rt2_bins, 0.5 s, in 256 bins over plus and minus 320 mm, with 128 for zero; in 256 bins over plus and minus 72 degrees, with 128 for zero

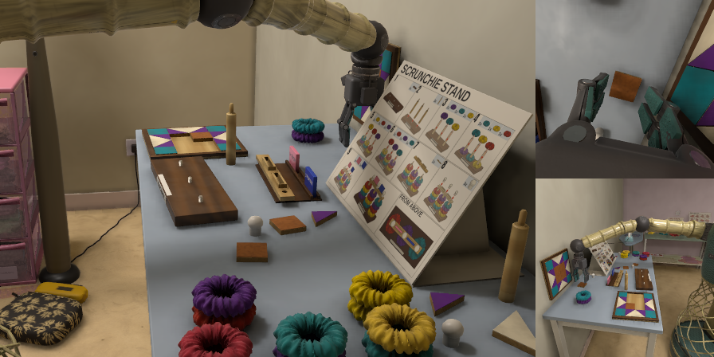R 1029 -172 52, 0 0 -100, 92 -38 0, 61. Base. Camera 110 -1238 474, 49 79 -36, 85 -52 3

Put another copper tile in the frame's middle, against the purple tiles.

0 128 128 124 128 128 128 116 128 128 128
